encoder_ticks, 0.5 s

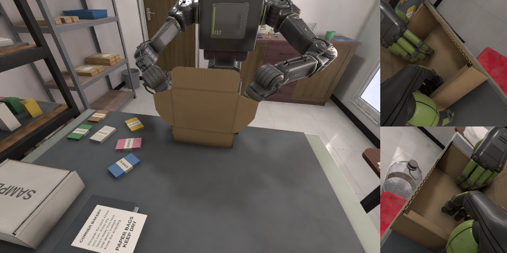R joints 54 29 -55 72 86 -73 -61, 524 -117 27, 2 -1 -100, 2 100 -1, 80, tips 16 -2 125, 21 92 126, 4 95 125, -12 90 121, -28 92 108. L joints 64 27 -73 77 82 -63 -49, 531 67 33, 14 15 -98, -2 99 15, 35, tips 16 -33 123, 21 -83 125, 4 -82 125, -12 -79 121, -28 -76 110. Torso joints 380. Base. Camera 1049 14 437, -78 -17 -61, -21 98 -1
2657,2381,1425,2870,3029,1216,1353,80,16,-2,125,21,92,126,4,95,125,-12,90,121,-28,92,108,2774,2352,1218,2926,2977,1328,1490,35,16,-33,123,21,-83,125,4,-82,125,-12,-79,121,-28,-76,110,380,0,0,2048

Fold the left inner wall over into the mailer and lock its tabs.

2652,2373,1417,2857,3023,1221,1346,78,16,0,125,21,93,126,4,94,126,-12,89,121,-28,91,108,2716,2417,1267,2949,3067,1406,1361,17,15,-35,122,21,-76,125,4,-77,125,-12,-79,121,-28,-77,109,381,0,0,2048
